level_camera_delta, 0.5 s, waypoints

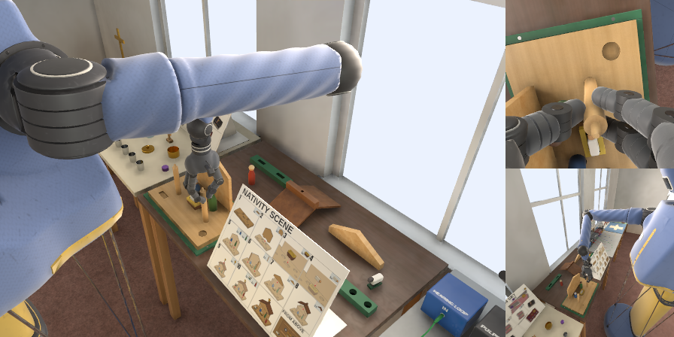R -168 902 1065, -2 100 -1, -92 -2 -40, 6, tips 0 -15 176, 15 11 178, -15 15 178. Base. Camera 1048, 0 60 80, 100 1 0

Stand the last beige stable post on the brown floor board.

R500513499500500500494t500508497i500497499m500492497 B500500500
